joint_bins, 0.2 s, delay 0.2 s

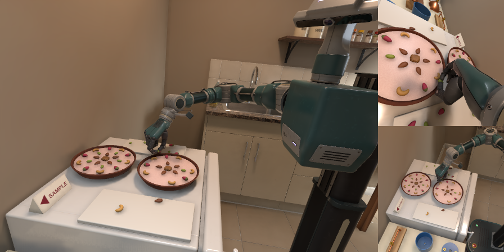R joints 76 54 -85 102 87 -50 -12, 546 -114 55, 0 -2 -100, 54 84 -1, 0, tips 18 35 106, 19 56 108, 6 44 66, -10 41 59, -21 41 53. Torso joints 682. Base. Camera 369 579 432, 7 -94 -33, -99 -11 9

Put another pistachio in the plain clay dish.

126 125 126 129 123 131 132 0 128 128 128 128 128 128 128 128 128 128 128 128 128 128 128 128 128 128 128
